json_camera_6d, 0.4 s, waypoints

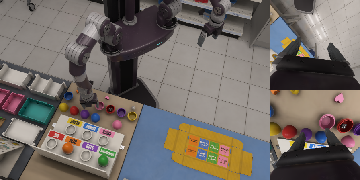R -269 98 1470, -1 49 87, 100 -5 4, 70. L 390 -269 1294, -3 49 87, 85 -44 28, 94. Base. Camera 1405, 3 -49 -87
{"right": {"position": [-0.269, 0.098, 1.470], "rotation": [-0.064, -0.872, 0.485, 0.998, -0.049, 0.044], "gripper": 0.070}, "left": {"position": [0.390, -0.269, 1.294], "rotation": [-0.521, -0.750, 0.406, 0.853, -0.441, 0.280], "gripper": 0.094}, "base": [0.000, 0.000, 0.000]}

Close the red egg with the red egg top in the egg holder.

{"right": {"position": [-0.384, 0.101, 1.464], "rotation": [-0.411, -0.799, 0.439, 0.911, -0.349, 0.219], "gripper": 0.070}, "left": {"position": [0.389, -0.269, 1.294], "rotation": [-0.521, -0.750, 0.407, 0.853, -0.441, 0.279], "gripper": 0.094}, "base": [0.000, 0.000, 0.000]}
